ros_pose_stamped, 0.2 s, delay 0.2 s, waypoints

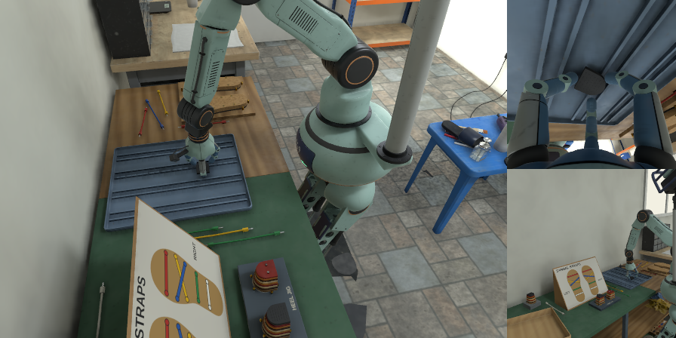R 416 -44 28, -1 -23 -97, -8 -97 23, 48, tips 0 -32 147, 28 16 147, -28 16 147. Base. Camera 460 800 797, -18 -70 -69, -97 24 0
pose: {position: {x: 0.4156, y: -0.0439, z: 0.0277}, orientation: {x: 0.992, y: -0.042, z: -0.001, w: 0.116}}
gripper: {position: 0.0483}
thumb: {thumb_x: 0.0000, thumb_y: -0.0321, thumb_z: 0.1470}
index: {index_x: 0.0277, index_y: 0.0157, index_z: 0.1467}
middle: {middle_x: -0.0281, middle_y: 0.0163, middle_z: 0.1469}
base: {forward: 0.0000, left: 0.0000, turn_left: 0.000}

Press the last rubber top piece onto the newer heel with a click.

pose: {position: {x: 0.4152, y: -0.0438, z: 0.0279}, orientation: {x: 0.992, y: -0.042, z: -0.001, w: 0.116}}
gripper: {position: 0.0370}
thumb: {thumb_x: 0.0000, thumb_y: -0.0261, thumb_z: 0.1470}
index: {index_x: 0.0227, index_y: 0.0137, index_z: 0.1467}
middle: {middle_x: -0.0231, middle_y: 0.0133, middle_z: 0.1469}
base: {forward: -0.0008, left: 0.0000, turn_left: 0.000}
